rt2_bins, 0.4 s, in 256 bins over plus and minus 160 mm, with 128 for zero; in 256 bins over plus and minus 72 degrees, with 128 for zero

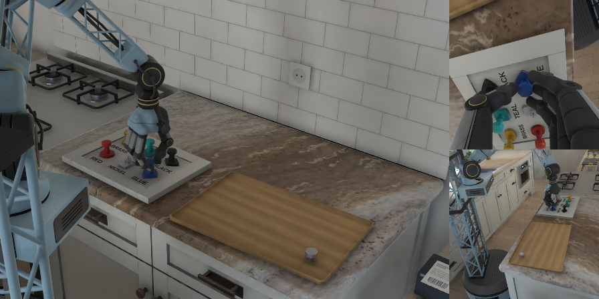R 671 -45 985, -1 0 -100, -78 62 0, 27, tips 0 -24 176, 30 16 176, 0 27 178, -30 16 176. Camera -864 -718 1913, 85 25 -47, 29 -96 2

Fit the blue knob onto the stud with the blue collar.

0 128 129 128 128 128 178 204 128 125 128 128 129 128 128 132 129 128 129 128
